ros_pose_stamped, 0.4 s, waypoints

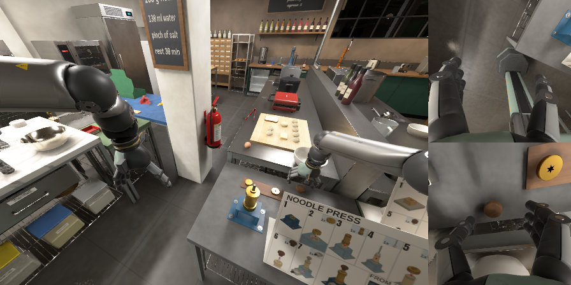R 670 -415 91, 12 -6 -99, 41 91 -1, 92, tips 0 -55 145, 23 53 147, 0 54 147, -23 54 147. L 415 252 344, 0 0 -100, 0 -100 0, 126, tips 0 76 145, 23 -74 147, 0 -74 147, -23 -74 147. Base. Camera 142 7 715, 80 7 -59, 8 -100 0
right_pose: {position: {x: 0.6699, y: -0.4153, z: 0.0913}, orientation: {x: 0.209, y: 0.976, z: -0.016, w: 0.063}}
right_gripper: {position: 0.0920}
right_thumb: {thumb_x: 0.0000, thumb_y: -0.0552, thumb_z: 0.1450}
right_index: {index_x: 0.0230, index_y: 0.0532, index_z: 0.1468}
right_middle: {middle_x: 0.0000, middle_y: 0.0544, middle_z: 0.1469}
right_ring: {ring_x: -0.0230, ring_y: 0.0535, ring_z: 0.1467}
left_pose: {position: {x: 0.4148, y: 0.2517, z: 0.3444}, orientation: {x: 1.000, y: 0.000, z: -0.001, w: 0.000}}
left_gripper: {position: 0.1261}
left_thumb: {thumb_x: 0.0000, thumb_y: 0.0757, thumb_z: 0.1449}
left_index: {index_x: 0.0230, index_y: -0.0741, index_z: 0.1465}
left_middle: {middle_x: 0.0000, middle_y: -0.0741, middle_z: 0.1465}
left_ring: {ring_x: -0.0230, ring_y: -0.0741, ring_z: 0.1465}
base: {forward: 0.0000, left: 0.0000, turn_left: 0.000}

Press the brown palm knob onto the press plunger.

right_pose: {position: {x: 0.6727, y: -0.4428, z: 0.0761}, orientation: {x: 0.201, y: 0.977, z: -0.017, w: 0.073}}
right_gripper: {position: 0.0923}
right_thumb: {thumb_x: 0.0000, thumb_y: -0.0556, thumb_z: 0.1449}
right_index: {index_x: 0.0230, index_y: 0.0535, index_z: 0.1468}
right_middle: {middle_x: 0.0000, middle_y: 0.0549, middle_z: 0.1470}
right_ring: {ring_x: -0.0230, ring_y: 0.0531, ring_z: 0.1466}
left_pose: {position: {x: 0.4152, y: 0.2513, z: 0.3446}, orientation: {x: 1.000, y: 0.000, z: -0.001, w: 0.000}}
base: {forward: -0.0001, left: 0.0000, turn_left: 0.000}
